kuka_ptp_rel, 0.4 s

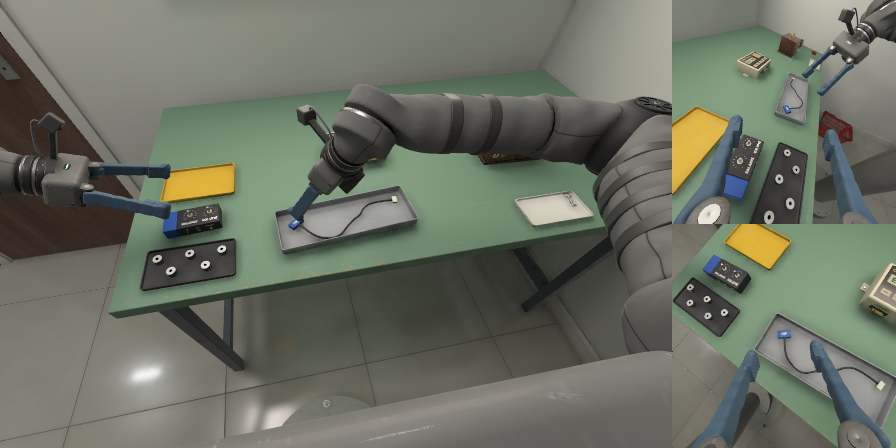R joints 82 38 -86 120 -138 84 15, 507 -35 143, 34 32 -88, 71 -71 1, 80. L joints 37 56 -30 91 -85 88 -82, 546 247 179, 12 -88 -45, -96 -22 17, 124. Camera 93 -13 599, 59 -10 -80, -17 -99 0

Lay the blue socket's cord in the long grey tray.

R: PTP_REL {A1 -0.21, A2 0.71, A3 0.55, A4 0.76, A5 -0.02, A6 -0.55, A7 0.34}
L: PTP_REL {A1 -0.01, A2 0.01, A3 0.01, A4 0.07, A5 0.00, A6 -0.03, A7 0.05}
